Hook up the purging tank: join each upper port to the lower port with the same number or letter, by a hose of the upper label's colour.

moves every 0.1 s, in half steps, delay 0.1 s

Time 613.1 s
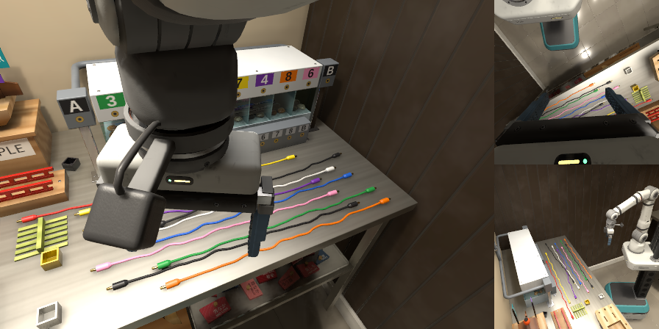C541 R488563292499600501400499501110e529476212

hold
B501500497
B504500489
B507500476
B511500461
R502500502 B514500447
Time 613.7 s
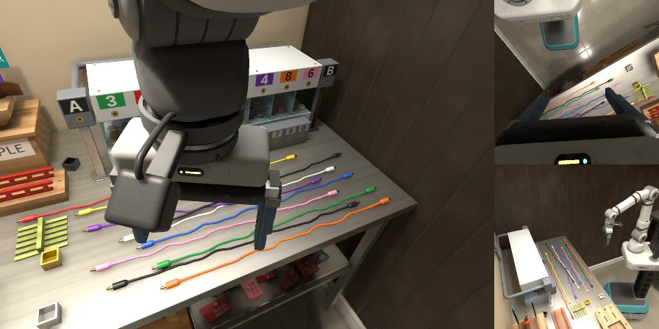C541 R491563296499600501400499504110e530476214

R502500502 B518499434
B520499420
B522498409
R502500500 B524498400
B526496392
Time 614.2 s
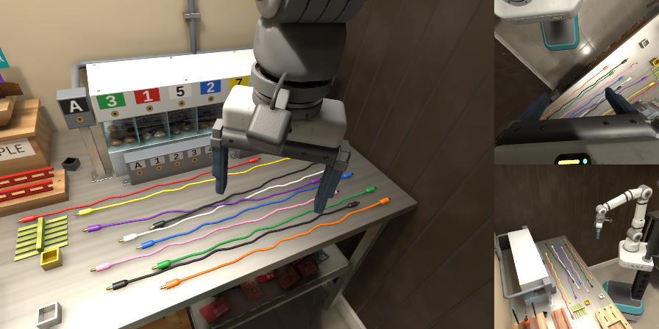C541 R509563310499600501402499519110e534476224

B527495389
B524497387
R492498496 B525494391
B528489405
B524493420
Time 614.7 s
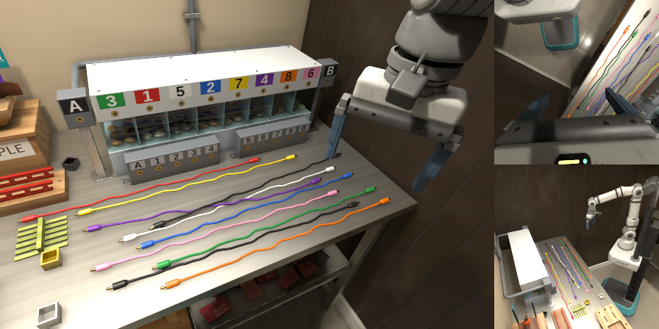C541 R552562326500600501415500553110e545476236

B519495427
R482498498 B519489447
B516488461
B510490468
R482498502 B507488476
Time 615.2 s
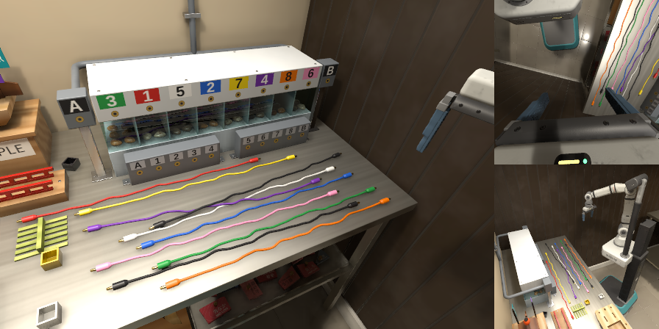C541 R585563330499600501430499572110e555476244

B503486488
R508500498 B499487495
R494498500 B498487501
B500487510
B502487523
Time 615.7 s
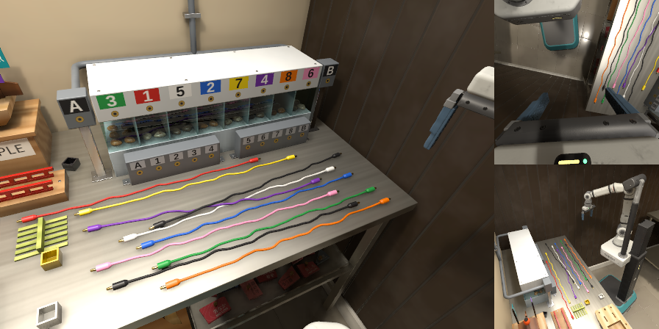C541 R587562332500600501432499573110e558476246

B505487539
R496500500 B507487555
B509488572
B512489588
R498500500 B514490601
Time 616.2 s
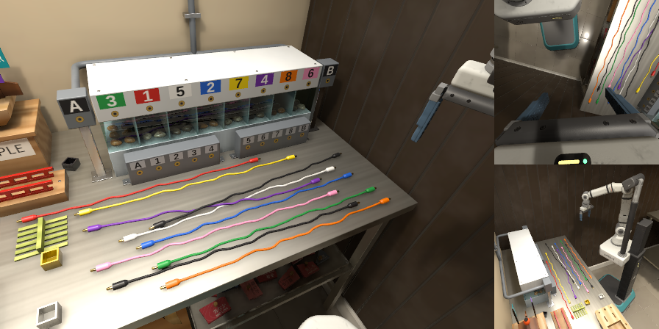C541 R585563337500600501428499569110e560476250

B516491615
R498500500500498500500 B517492624
R498500500 B520494633
B521496640
R498500502 B522496647
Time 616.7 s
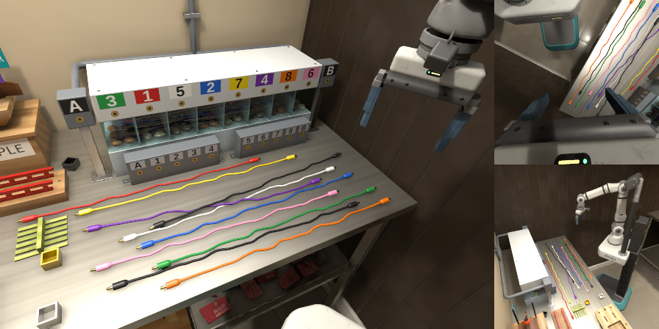C541 R567563349500600501414499551110e562476259

B523499648
B525502646
B524501641
B522500635
B526506624
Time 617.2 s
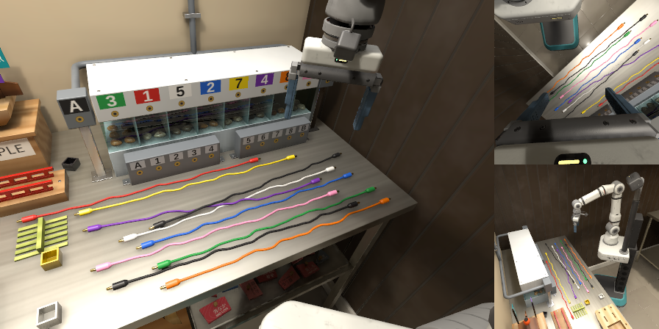C541 R532563356499600500401499516110e562476270

B527507611
B520500593
R518492488 B517501592
B516506578
R484508512 B512505567
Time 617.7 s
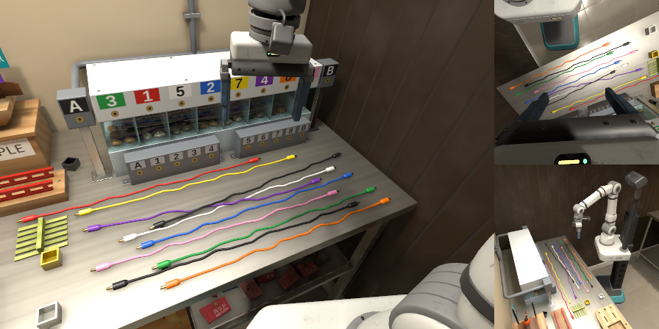C541 R504562355498600501401499486110e556476282

B509503558
B509506545
R494502504500502500500 B507508532
R492506506 B504506521
hold
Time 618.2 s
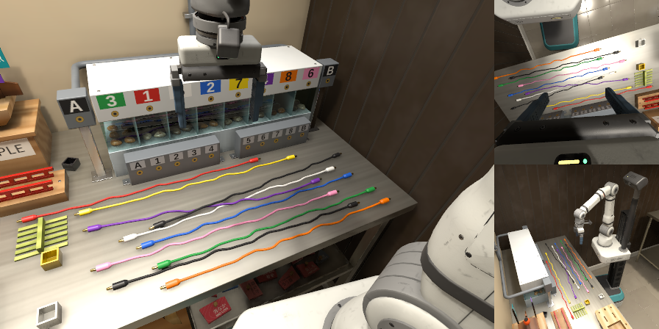C541 R489563352499600500404500473110e553476286

hold
hold
R500500502
hold
hold
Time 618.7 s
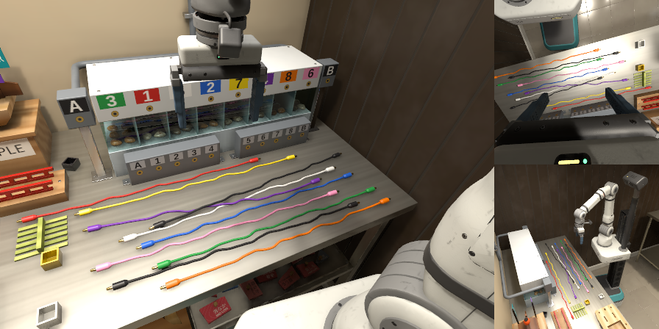C541 R490563352499600500404499472110e553476287

hold
hold
hold
hold
R500502500 B500500500
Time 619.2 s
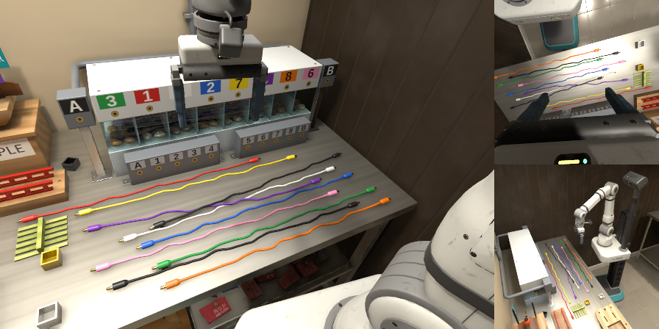C541 R490563351499600500404499472110e553476287

R500512500e500512500
R500528500e500530500
R500542500e500542500
R500550500e498544502
R500552500e498542502
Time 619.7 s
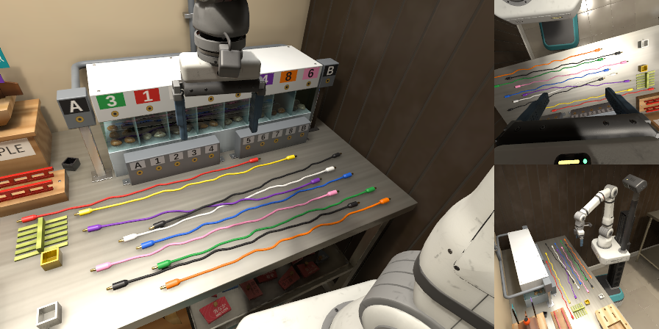C541 R490570352499600501404499472110e552482287

R500544500e500540500
R500538500e500540500
R500532500e502540498
R500522500e504536496
hold
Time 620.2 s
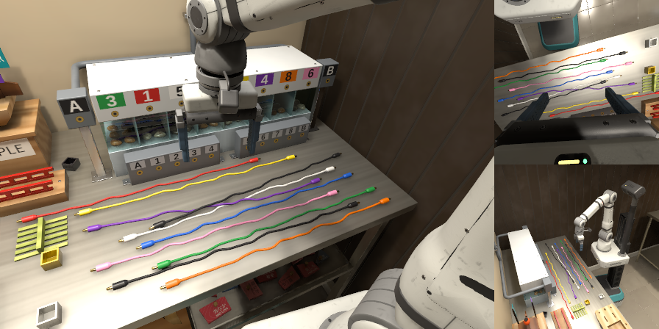C541 R490581352499600500404499472110e552493287

hold
hold
hold
hold
R486504502500496500460
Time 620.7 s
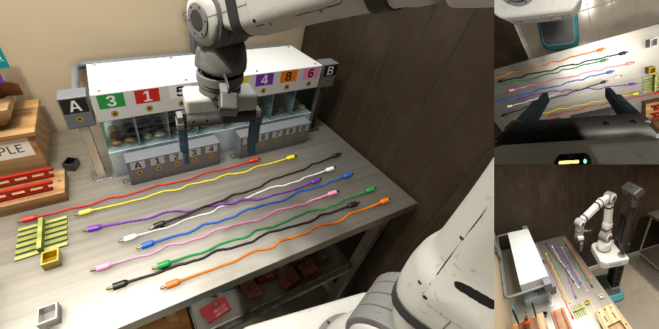C541 R490581351499600500404499472110e553495287

R466510505502492500460
R438518508502486500460
R418524508504480502460
R400528513506472504460
R392530513506466504460
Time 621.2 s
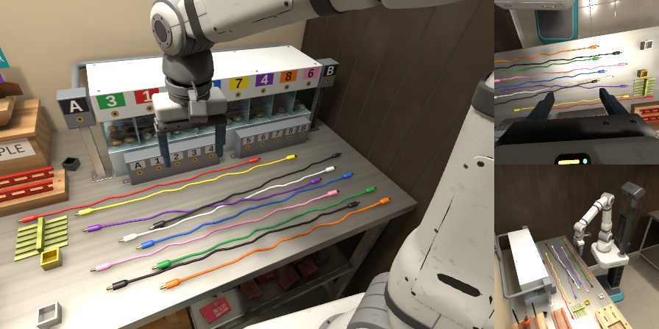C541 R478585353499600502407499463088e545496293

R388532513506462504460
R388532513506460506460
R390530513508458506460
R392528513508456508500
R394530513506454508500
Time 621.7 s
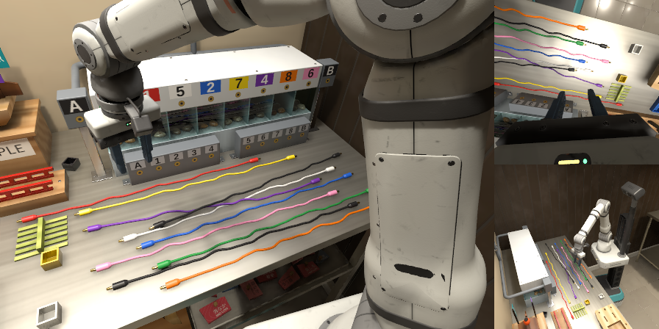C541 R448593356494600507426500433043e525502304

R394530513504454508500
R394528513504454510500
R394528513504454510500
R396528513504454510500
R394530513504454510500
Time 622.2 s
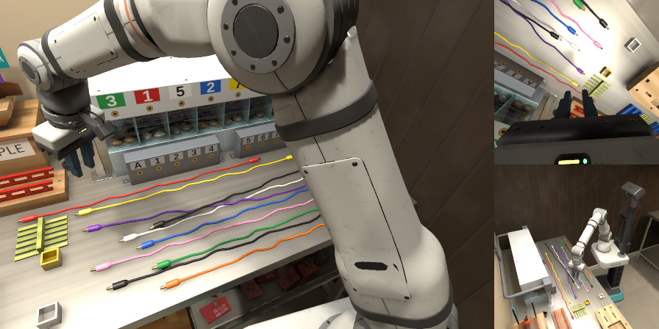C541 R417602359483598506464500407021e506513311

R394530513502454512500
R394532513502456512500
R396538513500456510500
R398546513500456510500
R404560512500458510500
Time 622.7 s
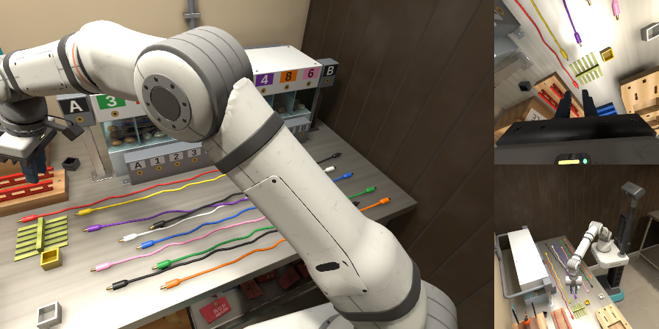C541 R388612361473596498506500400021e487532319

R414572510498462510500
R432586508498466508500
R450594507498468508500
R472586505498476506500
R488572504498484504500
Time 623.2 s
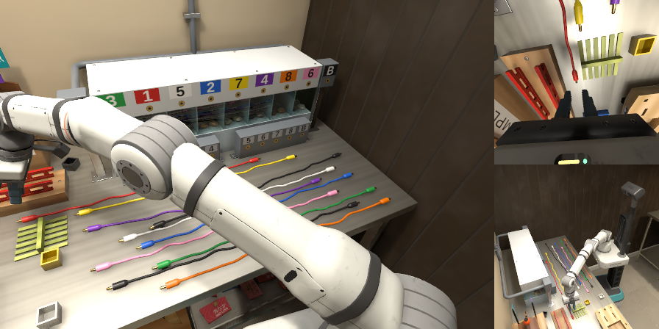C541 R370634363469594488538500407021e471564327

R496550502500490504500
R498534500
R500516500
R500504500
hold
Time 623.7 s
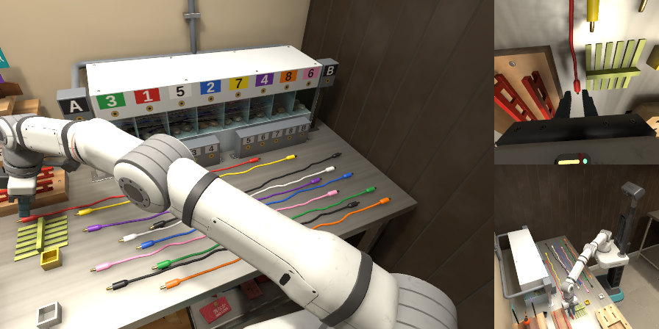C541 R369644363468594486543501410021e469573329

hold
R500498500500498500500
hold
R502508500500500500500
R502522500500502500500
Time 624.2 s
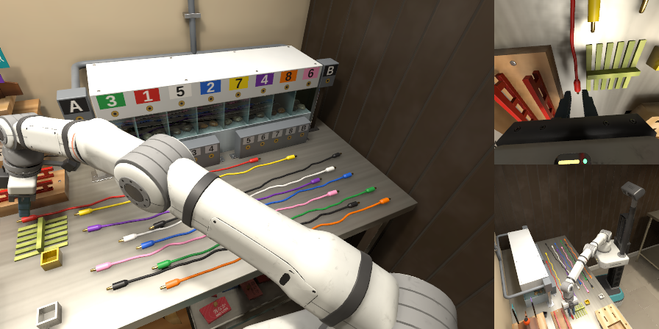C541 R369644363468594485544501410021e469574329

R500530500
R500532500
R500524500
R502514498
R500506500500500500479
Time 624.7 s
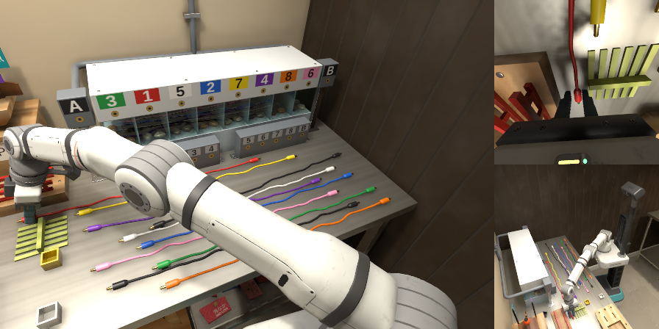C541 R369651363468594486543501410021e468576329

R500500500
hold
hold
hold
hold
R504492498
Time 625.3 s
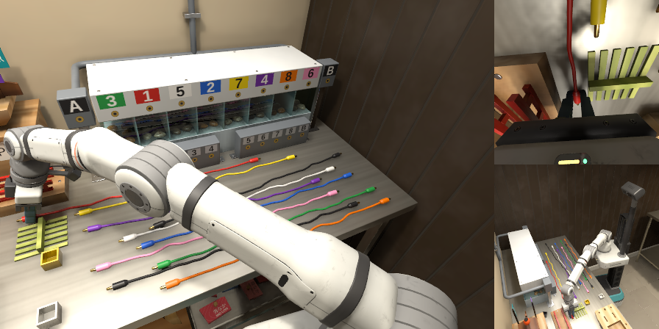C541 R369652363468594486543501410013e468577330

R510478498
R526460501
R552448507
R580446512
R605454521
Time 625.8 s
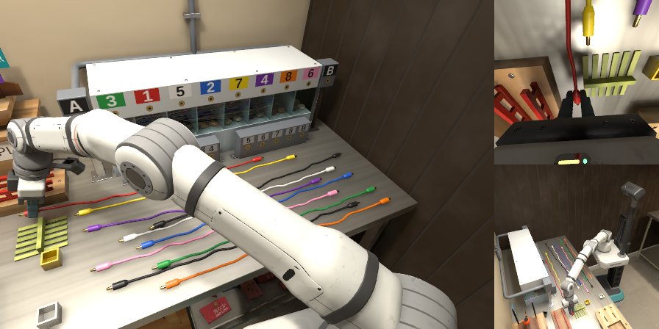C541 R373646363468594486543501410013e472563329

R617470527
R621484531
R621494533
R621498533
R623500535
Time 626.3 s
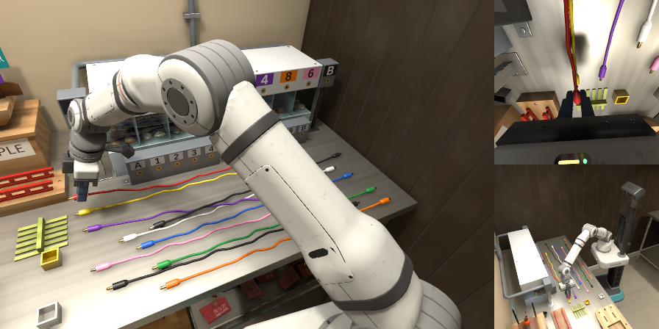C541 R405637372468594486543501410013e490537332

R623500535
R611500531500514500500
R593500526500538500500
R577500522500556498500
R565500520500562498500
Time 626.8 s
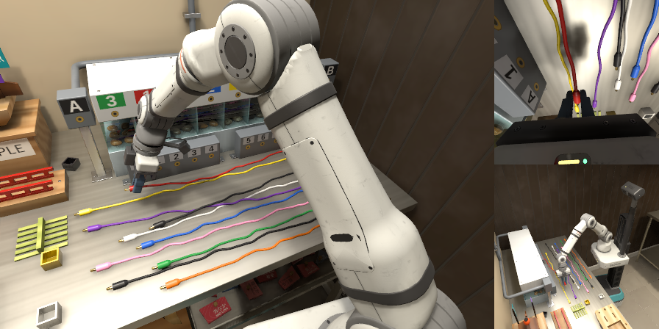C541 R436637381466594490531501405013e507524334

R558500519500564500500
R554500519500564500500
R554500519500564500500
R553500521500564500500
R538500519500562500500
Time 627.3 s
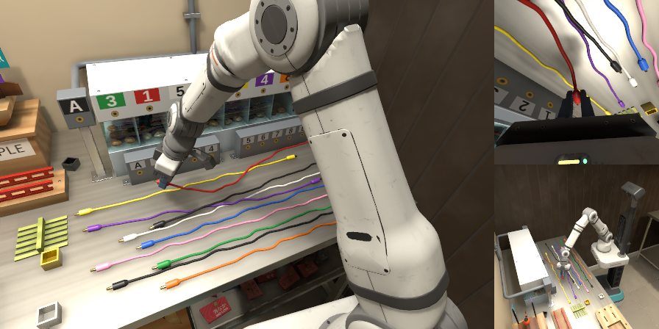C541 R450637386465593509477501403013e515516330

R517500520500560500500
R493502520500558500500
R471506521500556500500
R458512519500552500500
R459516521502544500500
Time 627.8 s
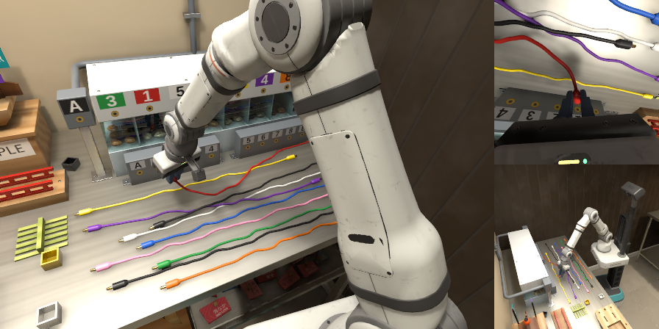C541 R455637392474593526429500429013e513516329

R467518525502536502500
R477516523500524502500
R484514516500514500500
R492508508
hold
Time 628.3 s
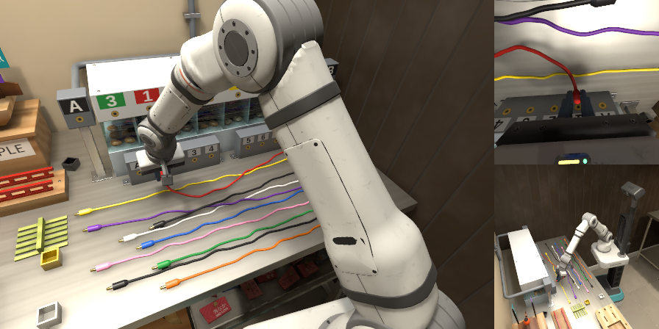C541 R446642397483593532410499456013e505523332

R500498500
hold
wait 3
R498498504500502502500
R496498510498504502500
R494500512
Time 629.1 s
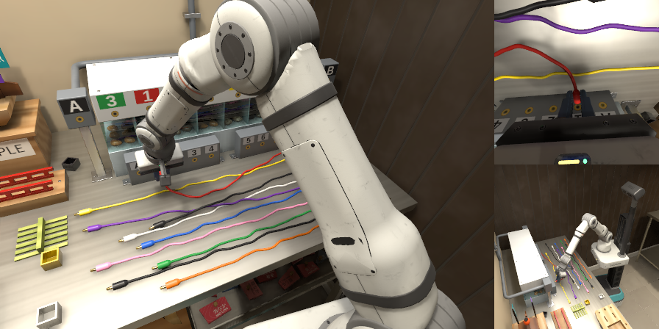C541 R445643398484593533410500457013e504524332

R494500514
R492500518
R491500520
R489502524502500500500
R489502526
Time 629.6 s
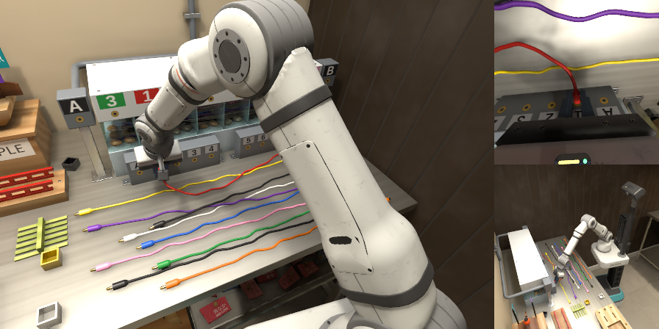C541 R444643401484593532409499459013e503526334

R487504528
R487504528
R487506528
R487506526
R494502512
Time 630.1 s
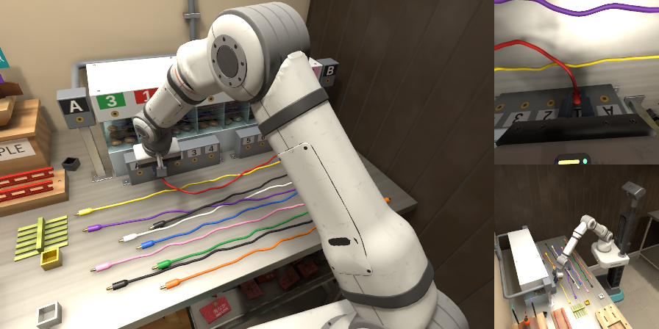C541 R443642403486594530409500458013e503528336

R500500500
R502500496
hold
R502498496
hold
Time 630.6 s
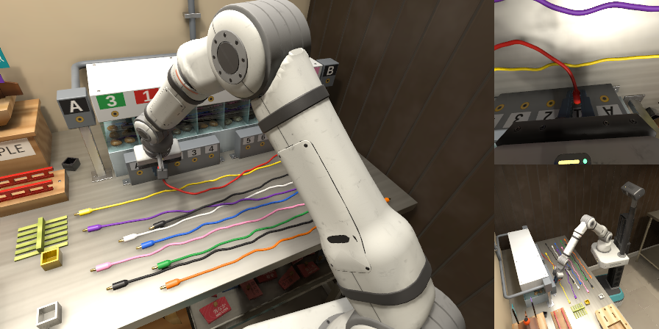C541 R443643403484593533409499458013e503527334

R502498496500500500510
R502498496500500500508
hold
hold
R500498498
R502488496
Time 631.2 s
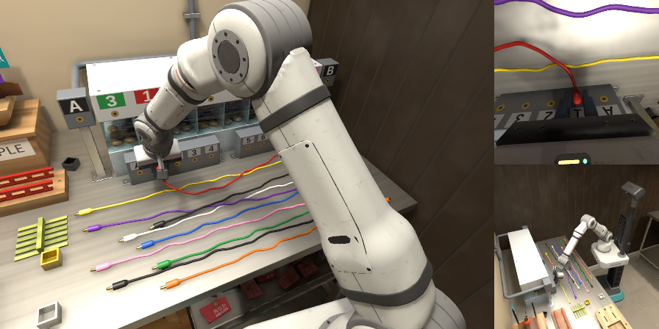C541 R443642402484593533409499458021e503526334

R504476490498496498500
R507468476496482496500
R509468462494466496500
R511474452490452494500
R511484448490444492500
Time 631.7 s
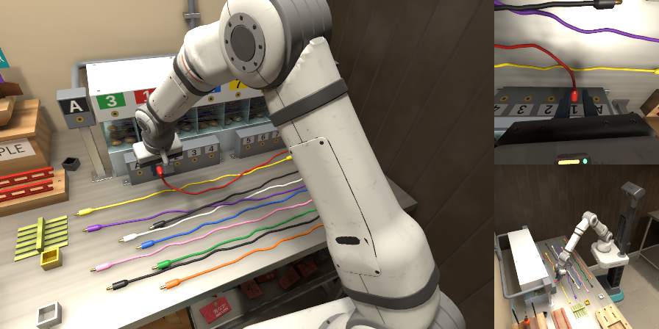C541 R445636396481595527418500443021e507521331

R509496450490440490500
R509502452492438490500
R509504454492436488500
R509504456494436488500
R507506456496438488500
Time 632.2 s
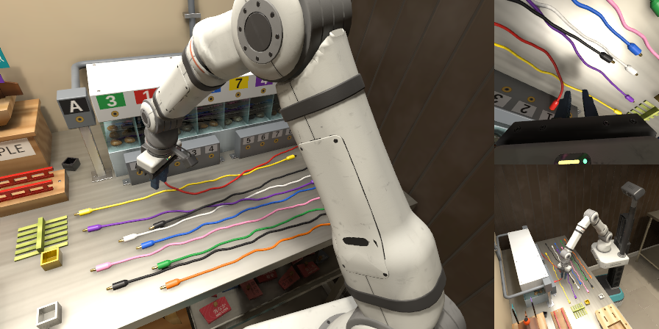C541 R448635383481598508462500408021e510518328

R507508456498438486500
R507510454500438486500
R509512454500438486500
R511514454502442488500
R509518456502446488500
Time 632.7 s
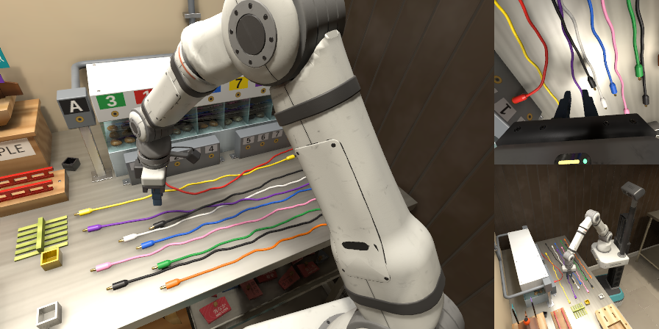C541 R450638371492600499519501402021e508518325

R505522464502456490500
R505526472502466494500
R504524482502480496500
R502520492
R500514498
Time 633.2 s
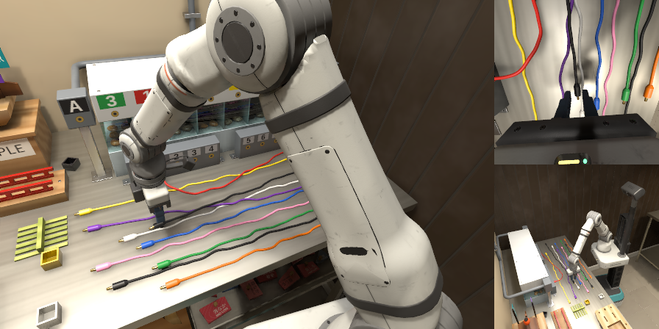C541 R451643363499600500549501413021e504519323

R500506500500500500500
hold
hold
R500512500
R500526500500500502500
R498530500
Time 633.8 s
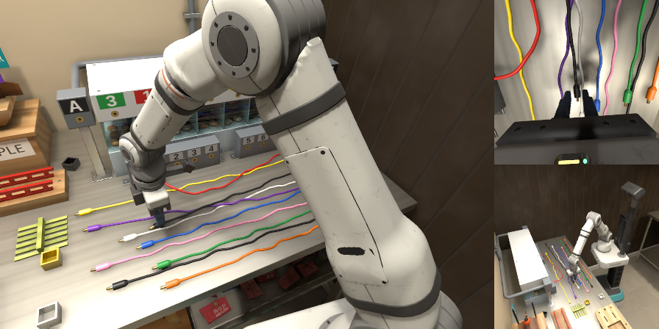C541 R451646363499600500549501413021e503520323

R498526500
R500518498
R500510500500500500479
hold
hold
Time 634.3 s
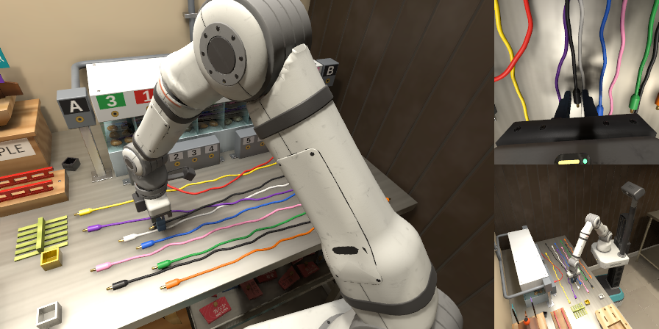C541 R451652363499600500549501413021e501522325

hold
R500504502
R498494504502502500500
R496480506502508500500
R494462508500526500500
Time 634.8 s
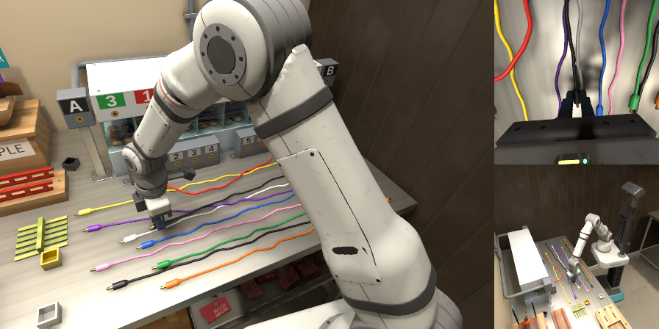C541 R451651363499600500549501413013e501522325

R492452512500546502500
R487454520500558502500
R481460529498566502500
R479472535498568502500
R477484537500568502500
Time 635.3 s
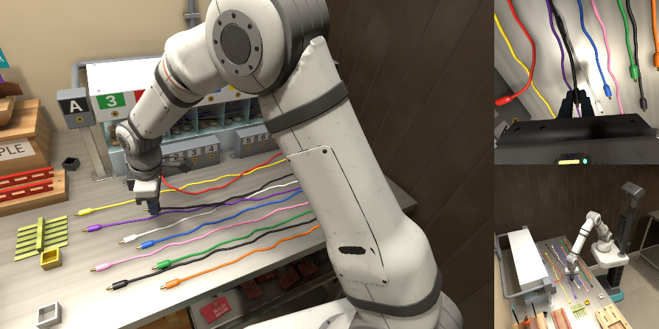C541 R448640367498600500508501400013e504519324

R475492537502568502500
R475496539502570502500
R475500541500570502500
R475504541500568502500
R475508541502566502500
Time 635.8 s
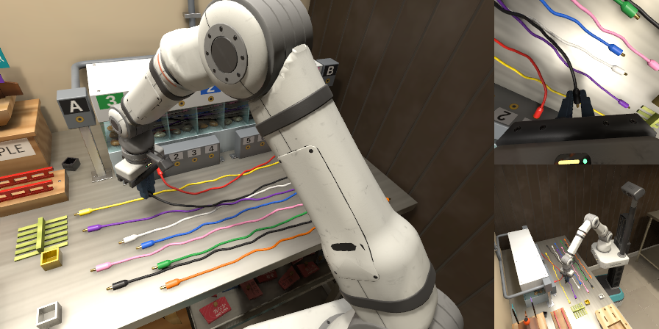C541 R441638378496600502446500416013e501524328

R475510543502564502500
R477514543502552502500
R479516539502538502500
R485516530502522500500
R489514522500508500500
